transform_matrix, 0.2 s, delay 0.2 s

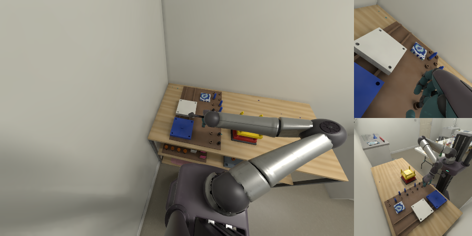R 453 82 129, 0 0 -100, 100 -2 0, 18, tips 16 23 106, 17 69 107, 6 43 73, -10 40 65, -22 39 59. Base. Camera 11 167 801, 54 12 -83, 21 -98 0
matrix: 0.015 1.000 -0.002 0.453 1.000 -0.015 0.000 0.082 0.000 -0.002 -1.000 0.129; gripper: 0.018; thumb: 0.016 0.023 0.106; index: 0.017 0.069 0.107; middle: 0.006 0.043 0.073; ring: -0.010 0.040 0.065; little: -0.022 0.039 0.059
base: 0.000 0.000 0.000

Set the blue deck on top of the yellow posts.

matrix: 0.015 1.000 -0.002 0.434 1.000 -0.015 0.000 0.193 0.000 -0.002 -1.000 0.095; thumb: 0.017 0.025 0.106; index: 0.017 0.070 0.108; middle: 0.006 0.044 0.074; ring: -0.010 0.040 0.066; little: -0.021 0.039 0.059
